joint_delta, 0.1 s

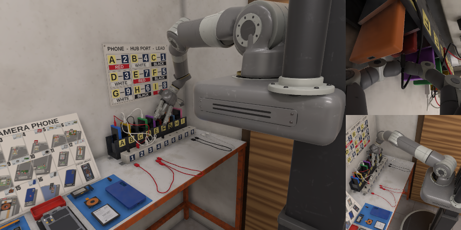R joints 15 82 -38 54 -72 -84 -8, 764 -253 924, 37 45 -82, -80 60 -3, 2, tips 0 -15 156, 30 124 157, 0 10 159, -30 126 156. Torso joints 926. Base. Camera -153 535 1267, 68 -68 -27, -72 -70 -4

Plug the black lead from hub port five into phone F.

R503509502493499502502498t500512494i500500500m500479487r500500500 B500500500
